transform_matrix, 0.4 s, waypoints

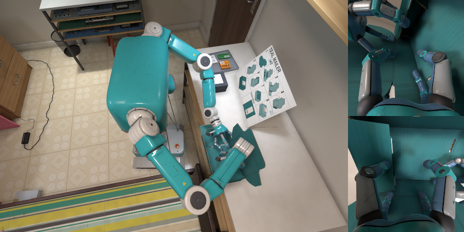R 451 -326 74, 2 -3 -100, 55 84 -1, 90, tips 0 -50 123, 53 0 123, 0 53 123, -53 0 123. L 457 -236 48, 41 -89 -22, -86 -29 -42, 69, tips 0 38 123, 38 0 123, 0 -44 124, -30 0 124. Base. Camera 166 -542 1014, -1 46 -89, 100 0 -1
right matrix: -0.837 0.546 0.020 0.451 0.546 0.838 -0.026 -0.326 -0.031 -0.011 -0.999 0.074; gripper: 0.090; thumb: 0.000 -0.050 0.123; index: 0.053 0.000 0.123; middle: 0.000 0.053 0.123; ring: -0.053 0.000 0.123
left matrix: -0.310 -0.857 0.411 0.457 -0.360 -0.295 -0.885 -0.236 0.880 -0.422 -0.217 0.048; gripper: 0.069; thumb: 0.000 0.038 0.123; index: 0.038 0.000 0.123; middle: 0.000 -0.044 0.124; ring: -0.030 0.000 0.124
base: 0.000 0.000 0.000

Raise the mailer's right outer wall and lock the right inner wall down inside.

right matrix: -0.834 0.552 0.012 0.451 0.552 0.834 -0.002 -0.328 -0.011 0.006 -1.000 0.065; gripper: 0.093; thumb: 0.000 -0.053 0.123; index: 0.053 0.000 0.122; ring: -0.054 0.000 0.123
left matrix: -0.300 -0.861 0.410 0.460 -0.350 -0.300 -0.887 -0.234 0.887 -0.410 -0.211 0.032; gripper: 0.064; thumb: 0.000 0.038 0.122; middle: 0.000 -0.038 0.124; ring: -0.064 0.000 0.120
base: -0.001 0.000 0.000
